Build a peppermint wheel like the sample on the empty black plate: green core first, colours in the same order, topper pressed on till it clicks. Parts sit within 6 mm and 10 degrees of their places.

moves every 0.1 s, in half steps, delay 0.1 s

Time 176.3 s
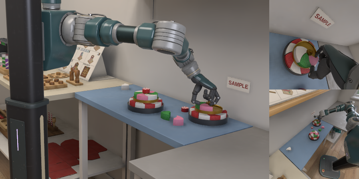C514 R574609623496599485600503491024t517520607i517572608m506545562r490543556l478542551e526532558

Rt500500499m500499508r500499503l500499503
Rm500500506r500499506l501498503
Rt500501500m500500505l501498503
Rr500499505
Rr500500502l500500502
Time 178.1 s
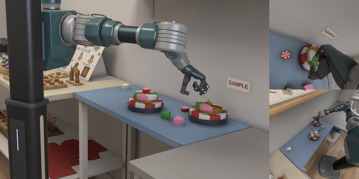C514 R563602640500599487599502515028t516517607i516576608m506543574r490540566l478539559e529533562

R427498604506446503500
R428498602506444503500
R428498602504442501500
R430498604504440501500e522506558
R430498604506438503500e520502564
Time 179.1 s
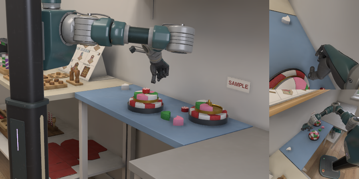C514 R527602696504600497534502594028t516517607i516576608m506543574r490540566l478539559e541538596

R431498605503438506500e499496599
R431498605503440506500e491500608
R431496605500442506500e482506611
R430498604500444506500e471516617
R431498605502446504500e461516619
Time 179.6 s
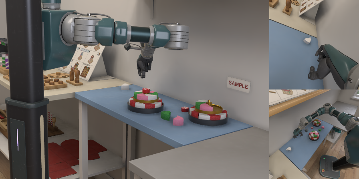C514 R510602724500600498479502598028t516517607i516576608m506543574r490540566l478539559e539538624

R431502602500448503500e449524621
R432512601500452503500
R436532591500458503500
R455552564500466503500
R473560535500476500500
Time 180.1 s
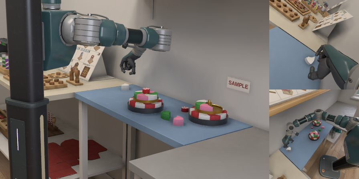C514 R492605751497600497439501579028t516517607i516576608m506543574r490540566l478539559e525546655

R489550512500486500500
R496534502
R500518500501498499500
hold
R497500500
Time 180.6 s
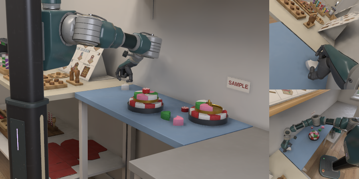C514 R489617755496600496429500571028t516517607i516576608m506543574r490540566l478539559e517554663

hold
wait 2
R506500500
R514504499501498501500
R513516501
R506524500
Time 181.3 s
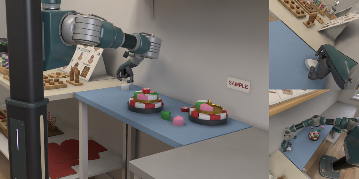C514 R491617756496600496429500570028t516517607i516576608m506543574r490540566l478539559e516554663

R500526500
R499520499t500503500i500497500
R497514497t501506500i501495500
R497510497i501495500
Rt500503500i501495500e496496504
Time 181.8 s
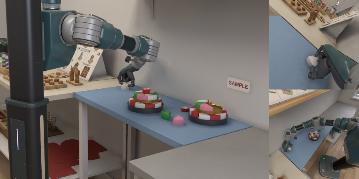C514 R492623756496600496429500570024t517520607i516574608m506543574r490540566l478539559e515558663

Ri501495500
Rt499498500i500495500
Rt500498499i500499499
Rt500502498i500497498m500500498r500500498l501501499
Rt501506498i501496497m500500497r500500497l501501497
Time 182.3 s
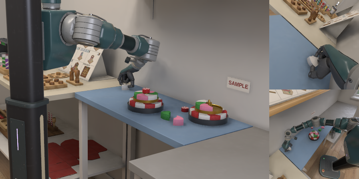C514 R492624756496600497429500570020t516521607i517568608m506543574r490540566l478539559e514557664

Ri501495498m500500497r500500497
Rt500507498i501492497m500500497r500500497l501500498
R499496499t500507498m500500497r500500497l500500498
R499484499m500500497r500500497l500500498
R499466499500502500500t500507498i502491497m500500497r500500497l500500498
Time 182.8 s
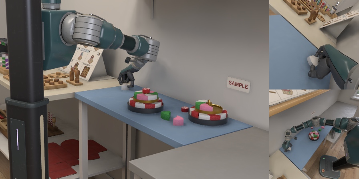C514 R492624756496600496429500570018t517523607i517569608m506544569r490540562l479539555e514557664

R498440496500506500500m500500497r500501497l500501498
R502418489500512500500m500500497l500501498
R516404471500518500500
R530404452500522500500m500501498r500501498l500501498e558442442
R548430427500524500500e564450418
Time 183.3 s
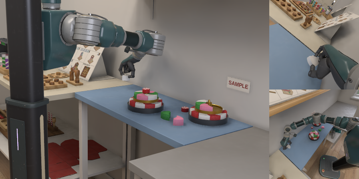C514 R494608753496600497435500576018t517523607i518568608m506544565r490541558l478541552e522549658

R560464408500526500500
R569488398499528501500m500501499r499501499
R569496398499530501500
R569498398497530500500e534486385
R568500396499532499500e526484383
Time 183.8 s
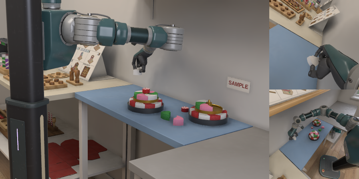C514 R510598730495600499455499589019t517523607i518568608m506545563r490542556l478541551e538541631

R569498398500532500500e516486385
R569500398499534501500
R569498398499534501500
R568500396500534500500
R568498396499534499500
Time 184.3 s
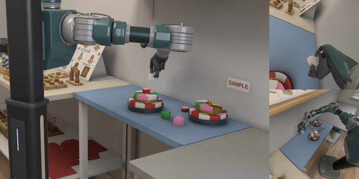C514 R529598703494600500484499599019t517523607i518568608m506545563r490542556l478541551e541537599

R568498399497534500500
R568498399499534501500
R569500398500534500500
R569498398500534500500
R569498398499532499500e461490424
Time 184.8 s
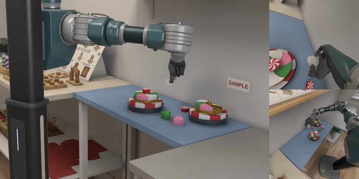C514 R547597676494600501515500599019t517523607i518568608m506545563r490542556l478541551e534534572

R569498398499530499500e460492428
R569498398500530500500e460494434
R569498398500530500500e461496442
R569500398500528500500e461494451
R569500398500524500500
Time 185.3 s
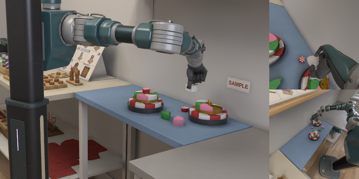C514 R566597649495600503543500591019t517523607i518568608m506545563r490542556l478541551e524532554

R566502401500522500500
R557508417499518499500
R542516436499514499500
R524520462499508499500
R511520483
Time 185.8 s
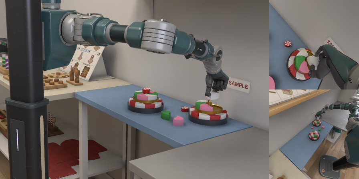C514 R582599626496600504558500581019t517523607i518568608m506545563r490542556l478541551e517530546

R503514494500502500500
R500506500
hold
hold
hold
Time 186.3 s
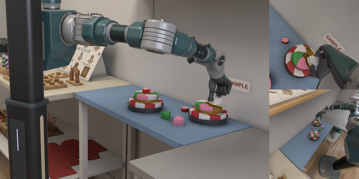C514 R584603623496600504560500580019t517523607i518568608m506545563r490542556l478541551e517530547

hold
R496504499500498497500
R496510499500496497500
R496514499
R497516500
R496518502500504500500
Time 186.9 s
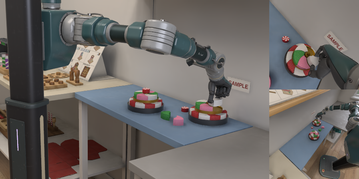C514 R584605623497600504559499581019t517523607i518568608m506545563r490542556l478541551e517530547

R494518500500506500500
R494514500501506499500
R494508500500506500500t500506498i500493498
R497502500t500502499i500498499
Rt500499500i500501500
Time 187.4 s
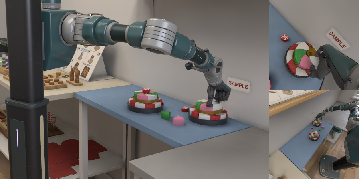C514 R583609623497600504562499578019t517523607i517569608m506545563r490542556l478541551e518530547

Rt500498500
Rt499497500i500502499
Rt500497500i500502499
Rt500496501i500504500
Rt500496501
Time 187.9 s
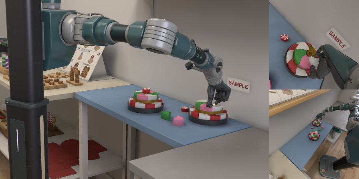C514 R583609623497600504562499578023t517520607i517571608m506545563r490542556l478541551e518530547

hold
Rt500497500
hold
hold
hold
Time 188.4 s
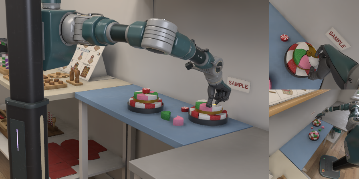C514 R583609623497600504562499578028t517517607i517574608m506545563r490542556l478541551e518530547

hold
R493486502501504499500
R483474504500508500500t499497501i499503500m500499503r500499502l500499501e490502488
R464470507500522500500t499499500m500499506r501497503l501498505
R443476512500536500500t499501500r500499506l500499504
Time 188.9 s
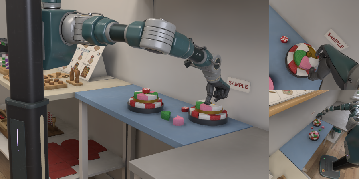C514 R581606623497600504566499575030t516515607i517575608m506545564r490542557l478541551e517530546

R430484514500546500500t500502499m500500506r500499504l500499503e476496478
R430488517500552500500m500500505l500499504e484510485
R431492516499558501500m500499505r500500502l501499504e496520496
R433496517499560501500r500500502
R433498517501562501500r500500502
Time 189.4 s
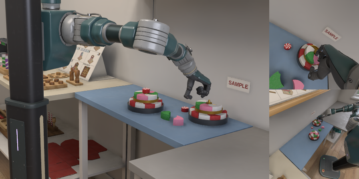C514 R564602627499600504592500539029t516517607i517577608m506544573r490540563l478539558e512530542

R431500519501562501500r500500502l500500501
R430504517499564501500r500500502
R431512516499564501500r500500502
R430522517499562501500
R429534516497562503500
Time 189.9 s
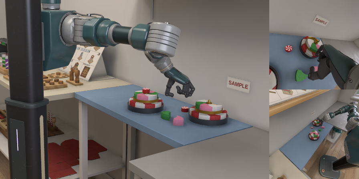C514 R547603631502600506599499483028t516517607i517577608m506543574r490540566l478539560e521533551

R440546513497556503500
R457554509499546501500
R475550504499530501500
R487536502499514501500
R496520499499506501500
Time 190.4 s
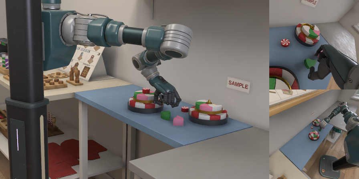C514 R536615634503600505585500447028t516517607i517577608m506543574r490540566l478539560e535536573

R496510499
hold
hold
hold
R496512502
R494524503499500501500
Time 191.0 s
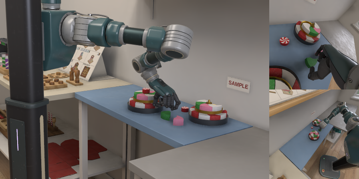C514 R536617634503600504584500445028t516517607i517577608m506543574r490540566l478539560e535537575

R496526502
R497520500t500502500i500497500e505498513
R499514499t500505500i500495500
R497510500i500495500
Rt501504500i501495500
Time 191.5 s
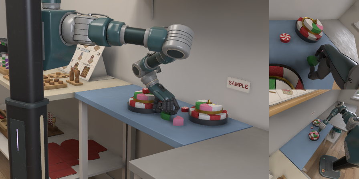C514 R535623634502600504584500445025t516519607i517574608m506543574r490540566l478539560e537537578

Ri501495500
Ri501495500
Rt499497499i500499499
Rt499500499i500498498m500500499r500500499l501501499
Rt500504499i501496498m500500497r500500497l501501497
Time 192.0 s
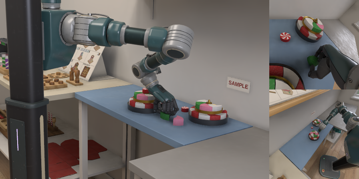C514 R535623634502600504584500445020t517521607i517568608m506543574r490540566l478539560e537538579

Rt501506499i501494498
Rm500500497r500500497l501500497
R497498500t500507498i501491497m500500497r500500497
R500486500500498500500m500500497r500500497l500500498
R501470501500494500500m500500497r500500497l500500498
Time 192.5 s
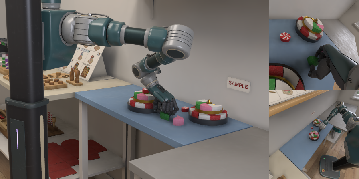C514 R535623634502600503584500445019t517522607i517568608m506543570r490540562l479540556e537538579

R506454503500480500500m500500497r500500497l500500498
R511446502500464500500i502490496m500500497l500501498
R520440505501450499500m500500497r500501498l500501498
R527438506501444499500
R536442505500440500500
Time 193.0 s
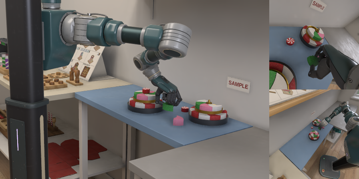C514 R538612635501600504594501467018t517523607i518568608m506543565r490540558l479540552e532535567

R540446504500438500500t499507497i501490496m500501499r500501499l500501499
R545456504501438499500e442498428
R548464504501438499500e448502439
R552476502500438500500m500501499r499501499
R552484502500438500500
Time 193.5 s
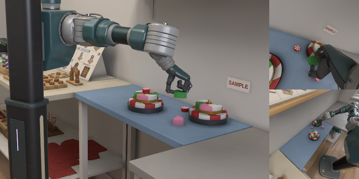C514 R549600637498600504598501521019t517523607i517568608m506544563r490541557l478542551e519533548

R552494499501438501500
R551496498503438500500
R547498497501438499500e497496497
R545500495500440500500
R544500497500440500500
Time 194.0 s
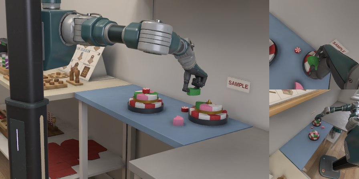C514 R563597636496600502571502570019t517523607i517568608m506545563r490542556l478542551e515531544

R542498495501438499500
R539498495501438499500
R538498491500438500500
R538498491500438500500
R538498491500438500500
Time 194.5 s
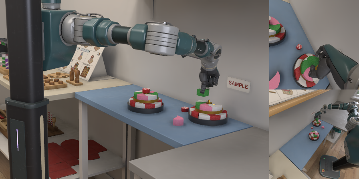C514 R575598634495600499524502597019t517523607i517568608m506545563r490542556l478542551e521533551

R539500490500436500500
R541502488500438500500
R538510488499448499500
R532516491500460497500
R518518495500476497500
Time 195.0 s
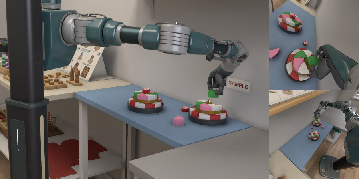C514 R586599631495600497471501596019t517523607i517568608m506545563r490542556l478542551e532534567

R508516497499488499500
R500512497
R499506499
hold
hold
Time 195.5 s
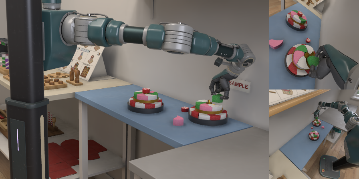C514 R589603630496600496460502592019t517523607i517568608m506545563r490542556l478542551e535534574

hold
R497506500500500500500
R497512500
R497516500
R497514500
R496516499500504500500
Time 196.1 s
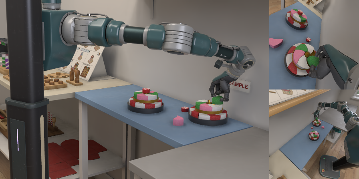C514 R589605631496600496460502592019t517523607i517568608m506545563r490542556l478542551e535535575

R496516496500508500500
R496514496500508500500
R494506497501506501500t500505498i501493498r500501500
R496502499t500502499i500497499
Rt500499500i500501500r500499500
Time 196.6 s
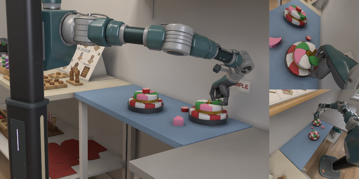C514 R589609630495600497464501593019t516523607i517568608m506545563r490542556l478542551e535535575

Rt500498500r500499500
Rt500497500i500502499
Rt500496501i500502500
Rt499495501i499504500
Ri500503500
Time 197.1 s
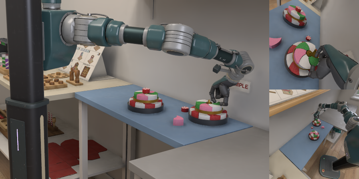C514 R589609630495600497465501594022t516521606i517571608m506545563r490542556l478542551e535535575

Rt499496501
hold
hold
hold
Rt501499500
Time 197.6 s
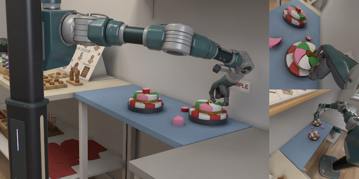C514 R589609630495600497465501594028t515517607i517574608m506545563r490542556l478542551e535535575

hold
hold
hold
hold
hold
Rt500500501
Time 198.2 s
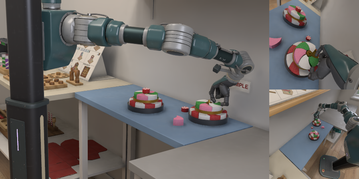C514 R589609630495600497465501594028t516516607i517574608m506545563r490542556l478542551e535535575

hold
hold
hold
hold
Rt501500500
Rt501500500
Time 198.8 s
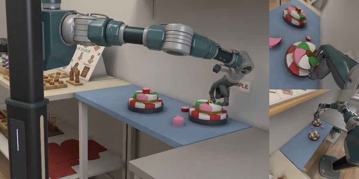C514 R589609630495600497465501594027t516517607i517574608m506545563r490542556l478542551e535535575

Rt500501500
Rt499500500
hold
hold
Rt500499501
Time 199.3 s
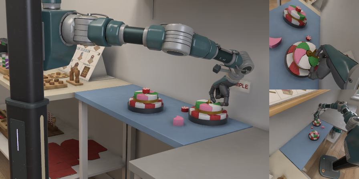C514 R589609630495600497465501594027t516518607i517574608m506545563r490542556l478542551e535535575

R497498500
R494488500500504500500
R491476498500510500500t498497501i499503500m500499503r500499502l500499501
R480472492500524500500t500497501m500499506r500498503l501497503
R470476489500540503500t500500499r500499506l501498505
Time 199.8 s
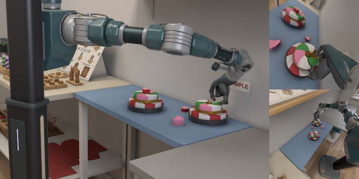C514 R588607630495600497470502595029t515516608i517575608m506544564r490541557l478541552e534535572

R461482483500554503500m500500506e454498423
R457486482500562503500m500500506r500500503l500500502e448500420
R455490484502564504500r500500502l500500502e446498426
R458494486502566504500r500500502e449490434
R460496485502566504500r500500502
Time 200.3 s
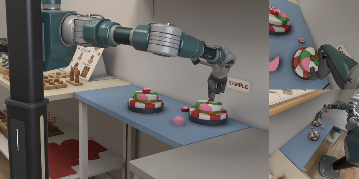C514 R578603626491600500520502598029t516517607i516577608m506544573r490540563l478539557e522534552

R461496486503566503500r500500502l500500502
R464498486503564503500r500500502
R465498487504560504500
R467500489504558504500l501500501e474474481
R468500490503558503500e474496479
